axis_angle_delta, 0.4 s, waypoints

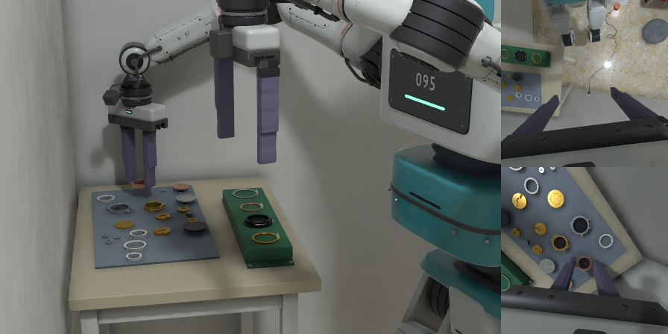R 418 -614 847, 0 0 -100, 47 -88 0, 44. L 441 -16 1088, 0 0 -100, 0 100 0, 128. Base. Camera 902 1015 1414, -39 -87 -31, -91 42 -1

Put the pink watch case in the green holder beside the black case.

right position: -8.1 11.7 2.4; rotation: -0.01 0.01 -1.00 22.7; gripper: 4.0
left position: 0.0 0.0 0.0; rotation: 0.02 -0.97 -0.23 0.1
base: 0.0 0.0 0.0
